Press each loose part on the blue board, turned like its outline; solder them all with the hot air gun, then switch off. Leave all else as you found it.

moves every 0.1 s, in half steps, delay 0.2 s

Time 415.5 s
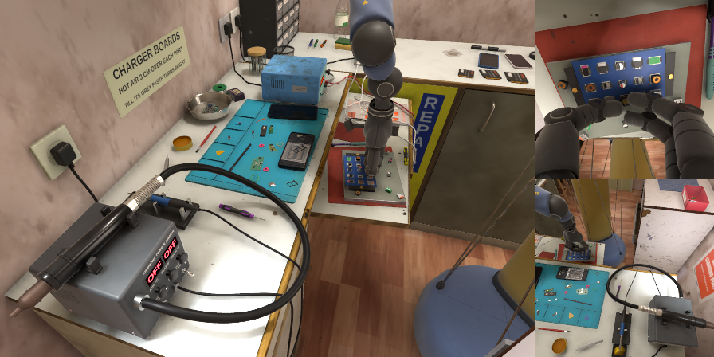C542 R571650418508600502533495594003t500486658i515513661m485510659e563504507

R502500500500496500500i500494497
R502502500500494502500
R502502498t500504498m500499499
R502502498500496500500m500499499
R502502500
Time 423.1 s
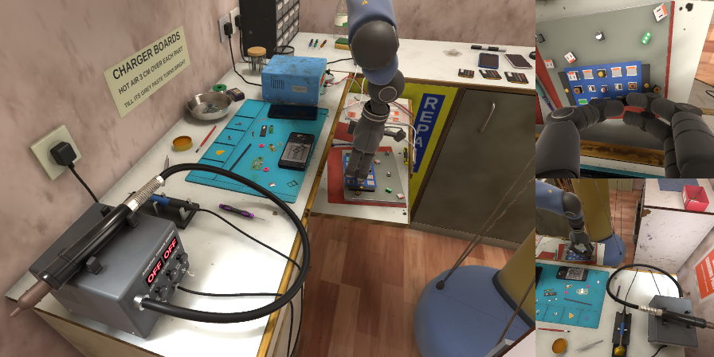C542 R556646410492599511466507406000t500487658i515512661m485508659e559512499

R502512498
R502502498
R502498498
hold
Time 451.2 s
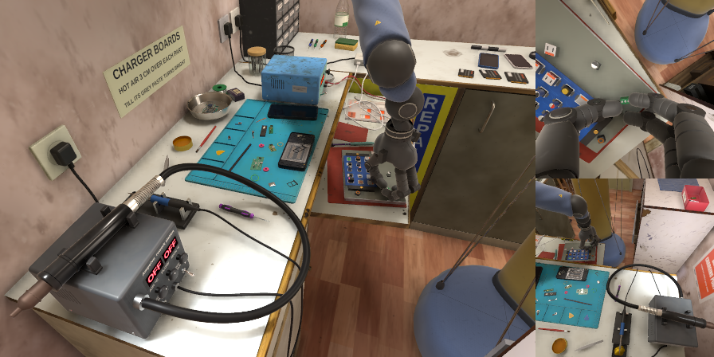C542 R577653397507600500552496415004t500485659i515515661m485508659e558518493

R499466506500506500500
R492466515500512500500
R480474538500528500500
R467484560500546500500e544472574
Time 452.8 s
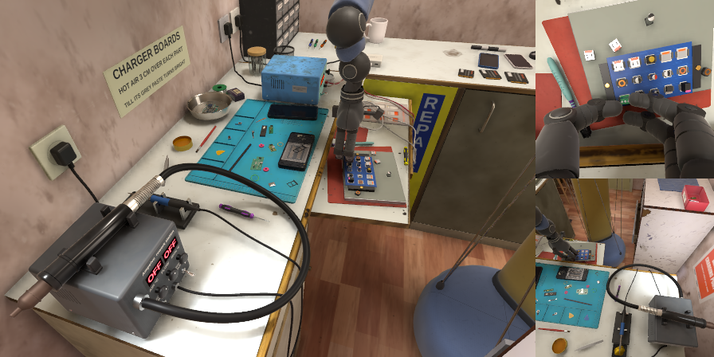C542 R556649434505600494462496408004t500485659i515515661m485508659e582506527

hold
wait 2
R502498500500498500500t500505498i500494497m500499499
R502498500500494500500t500505497m500498499
R502498500500494500500i500493497
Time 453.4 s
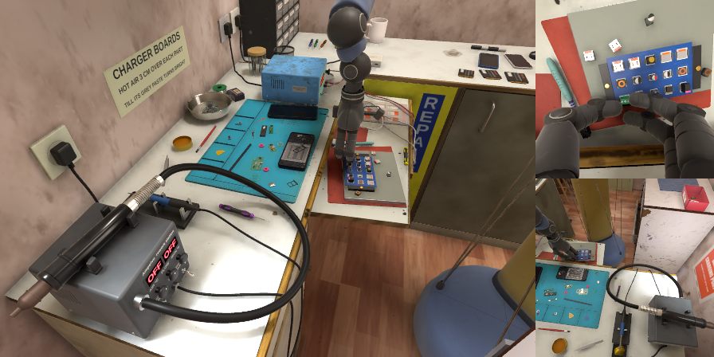C542 R556649434504600494463496407004t500485659i515515661m485508659e582506527

R502498498500494500500t500505497
R502500498500494500500
R502500498500494500500i500493496
R502500500
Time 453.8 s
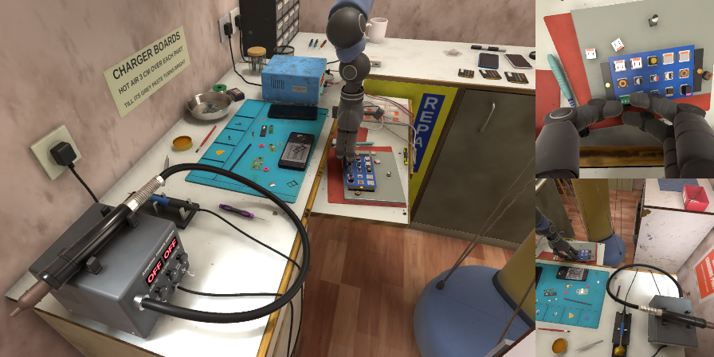C542 R556650434505600494467496406003t500485659i515515661m485507658e582506526

R502502500
R504504497
R504504497
hold
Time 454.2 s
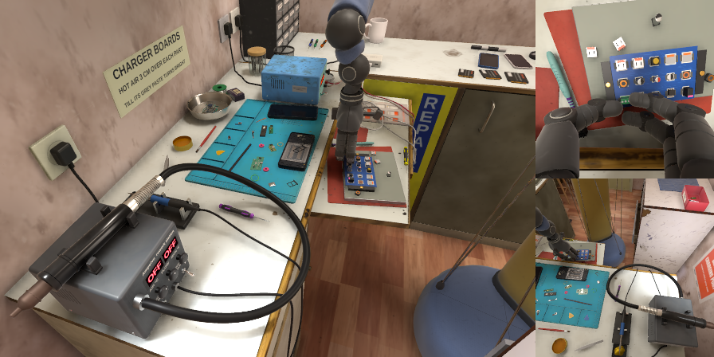C542 R556651434505600494469496405003t500485659i515515661m485507658e582507526

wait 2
R502500500t500502499i500496499
R502498500t500500501i500499500
R502496498t500498500i500501500m500502500
R502492498502498500500t500497500i500503500m500503500
R504482499t500495500i500505500m500506501
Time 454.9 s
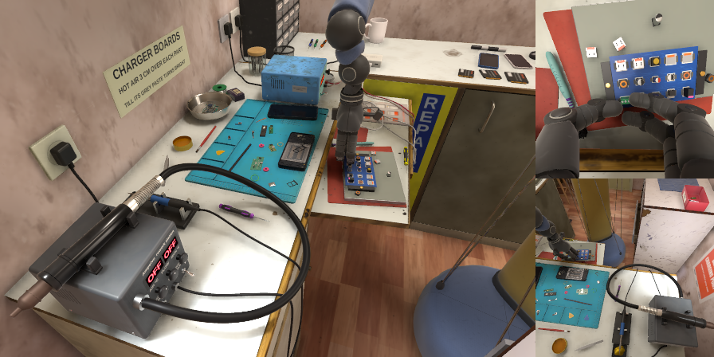C542 R556651434505600494469496405003t500485659i515515661m485507658e582507526

R508476497500494502500t500497500i500502500m500508501
R526476496500478502500m500507501
R544482495502462500500m500505501
R558488493504448499500e493496495
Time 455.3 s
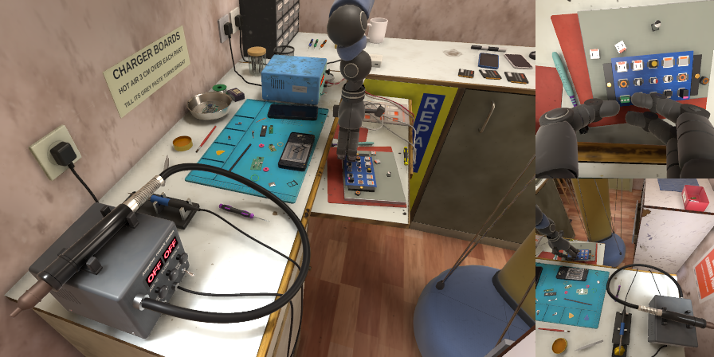C542 R557648433505600495473496404013t500481659i515519661m485513659e582506526

R565494490504438501500e488498490
R567498489504436501500
R565502492504438499500i500499499
R556508493504450499500
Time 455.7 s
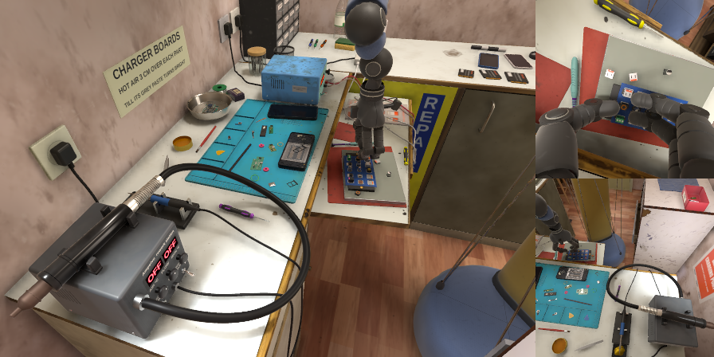C542 R570646432505600499515498401014t500481659i515518661m485517660e581505526

R542514495502464502500
R524518496502480500500
R510518498
R502510498500498500500
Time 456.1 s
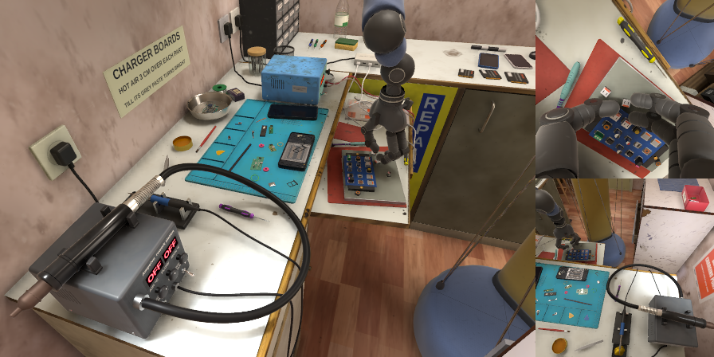C542 R580649431504600503547501412014t500481659i515517660m485517660e579508523

R500502498
hold
hold
hold
hold
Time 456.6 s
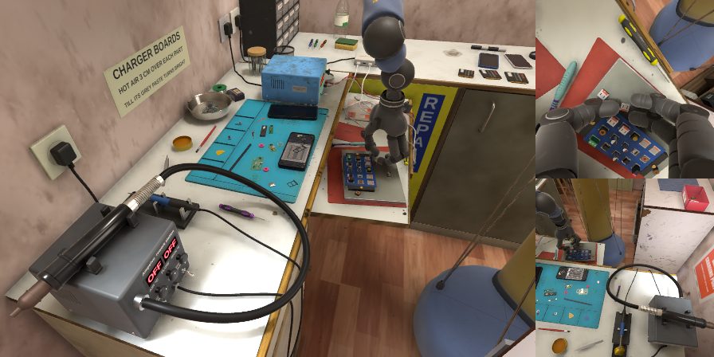C542 R580651431505600503549501413014t500481659i515517660m485517660e578510522

hold
R502502498500502500500
R504506497500504500500
R504506497
R502506500
hold
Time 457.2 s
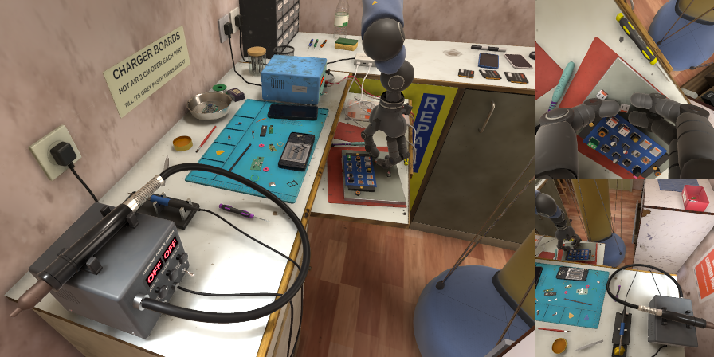C542 R580652431505600503547500412014t500481659i515517660m485517660e578510522

hold
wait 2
Rt500505500i500496500m500496500
Ri500495500m500495500
Rt500505500
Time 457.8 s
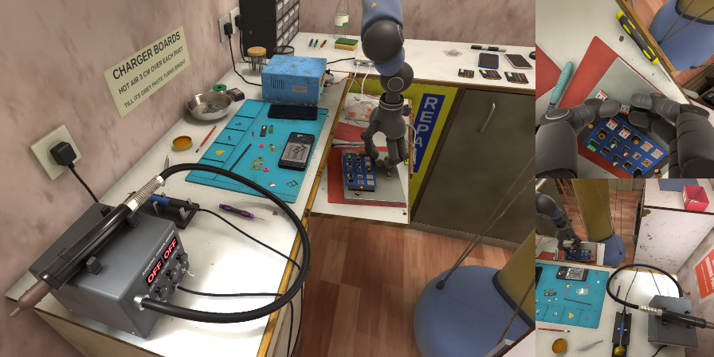C542 R580653431505600503547500412014t500481659i515517660m485517660e578511522

Rt500501500i500495500m500499500
Rt500499499i500495500m500500499
Ri500495500
Rt500501499i500501500m500499499
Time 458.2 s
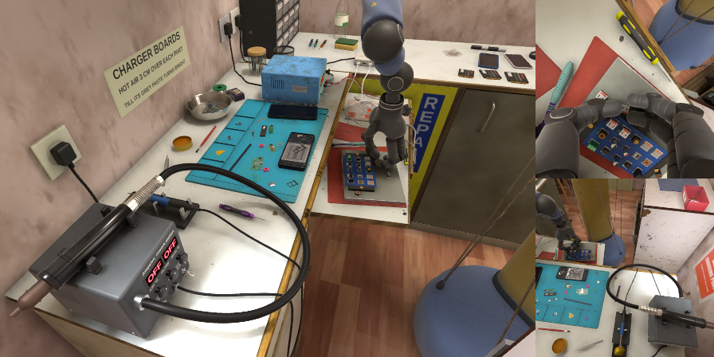C542 R580653431505600503547500412006t500485659i515511660m485514661e578511522

Rt500503499i500500499m500497499
Rt500504499
hold
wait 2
R504486497
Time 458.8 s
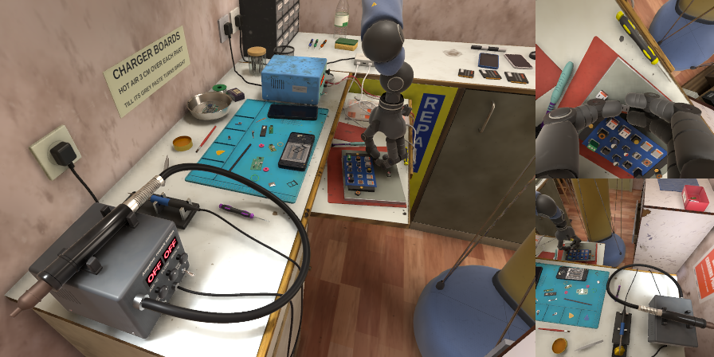C542 R580653431505600503547500412005t500485659i515509659m485514660e578511522

R504474497
R501468496500494500500e501482506
R499468492500482500500e496482501
R494478487500464500500e491490493
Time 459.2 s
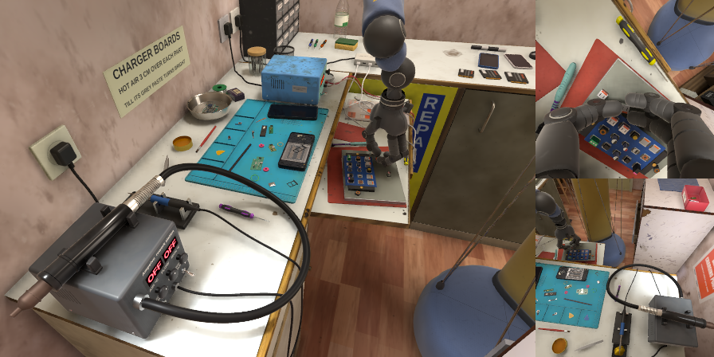C542 R581650431505600503548500412004t500485659i515509659m485515661e579510522

R493488481502448500500i500499500m500495498e481500483
R490494477502436502500e476502477
R490494475500430500500e478500475
R490494475500428500500e478496477
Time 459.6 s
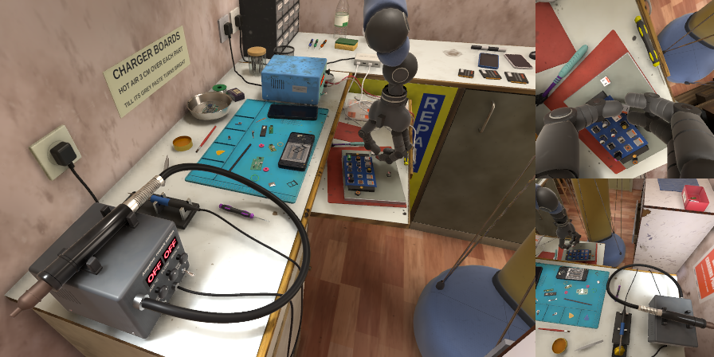C542 R579646428503600504572501431004t500485659i515509659m485515661e576508520

R488494476500428500500
R490494475500428500500
R492494477500430500500
R490496475500428502500
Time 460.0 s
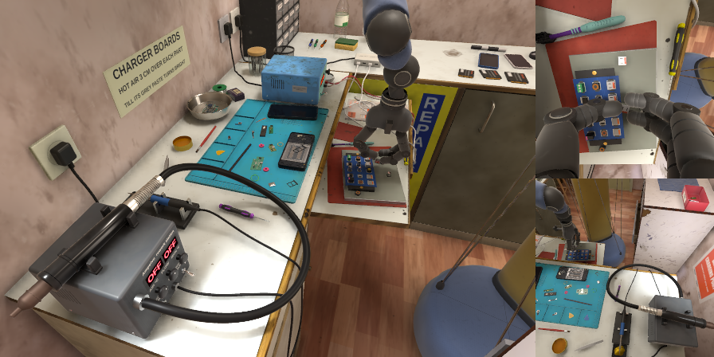C542 R576645423501600505598500479004t500485659i515509659m485514661e570508514

R490498475500428502500e483494480
R490498475500428500500e485494482
R488496476500428500500e490496485
R490498477500428500500
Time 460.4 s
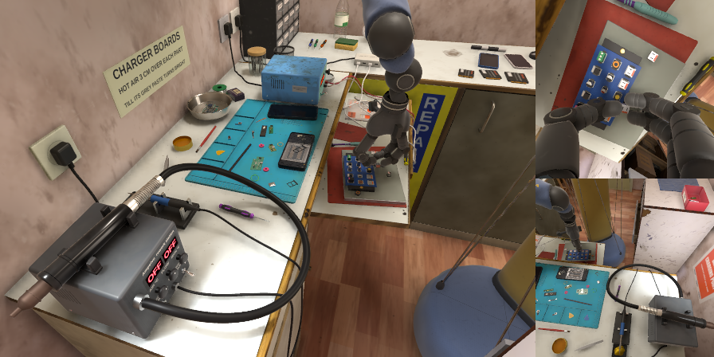C542 R573645417497600505594501533004t500485659i515509659m485514661e566508509

R490498477500428500500
R490500475500428500500
R488500476500428500500e492496491
R488502476500428500500e490492489
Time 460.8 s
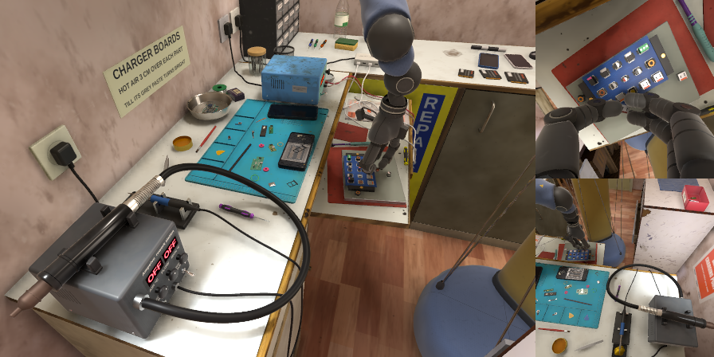C542 R570645412496600503563500578004t500485659i515509659m485514661e563507505

R490502477500430502500e492496489
R493502479500436502500e495498495
R493504483500448500500e497500496
R496510488500468500500e498502498
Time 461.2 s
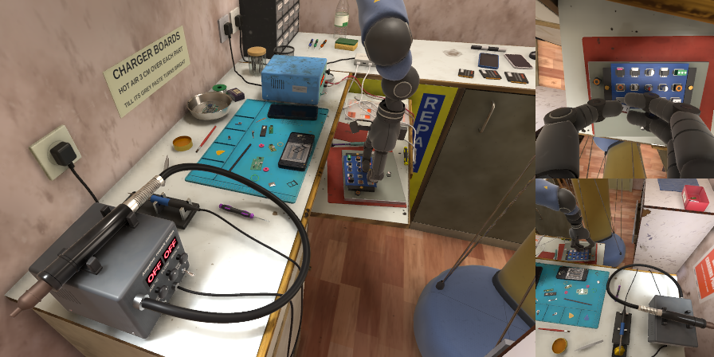C542 R567646407494600501514500599004t500485659i515509659m485514661e560506501

R499516496500484500500
R502510498
R502502498
hold
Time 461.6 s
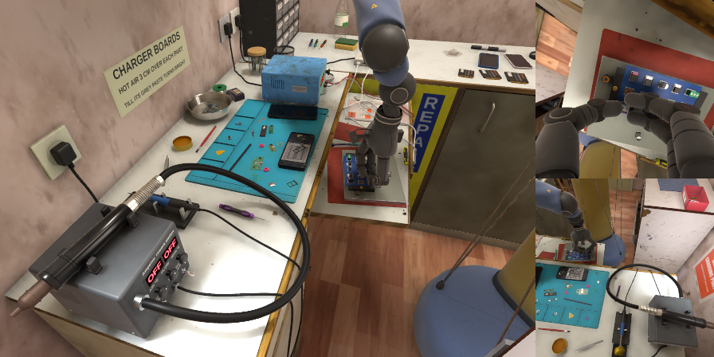C542 R566649406495600500492500600004t500485659i515509659m485514661e558507499

R504498499
hold
hold
hold
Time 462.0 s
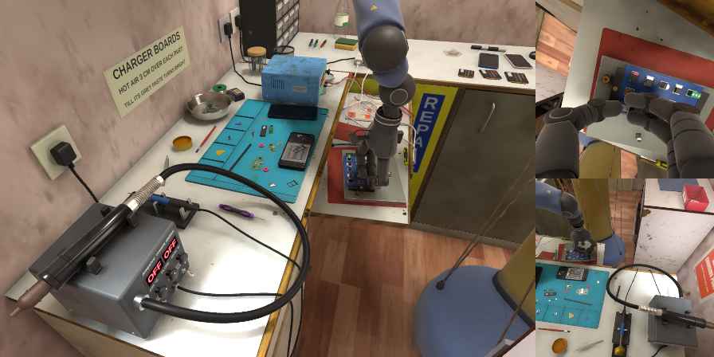C542 R566650405494600499492500600004t500485659i515509659m485514661e558507499

R504500497500502500500t500504498i500499499m500494496
R506502499500504500500m500493496
R504504499t500505498i500498499
R504504499
R504502497
